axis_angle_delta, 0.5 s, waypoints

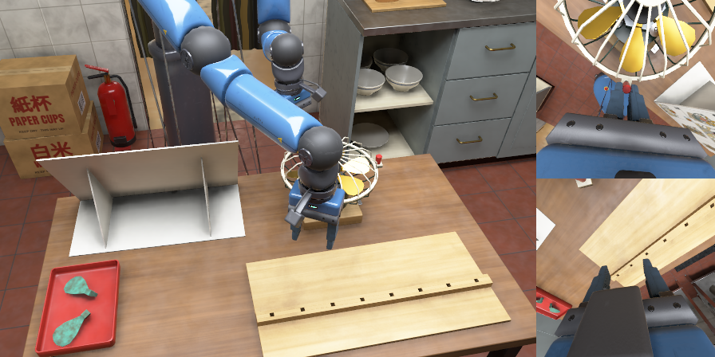R 705 -165 171, 0 0 -100, 84 54 0, 60. L 405 29 161, 13 1 -99, 5 -100 0, 13. Base. Camera 1167 -622 901, -60 45 -67, 61 80 -1

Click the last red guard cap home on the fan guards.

right position: 0.0 0.0 0.0; rotation: -0.64 -0.74 -0.20 0.4
left position: 0.0 -0.1 -0.7; rotation: -0.23 -0.71 0.67 0.5; gripper: 0.0
base: 0.1 0.0 0.0
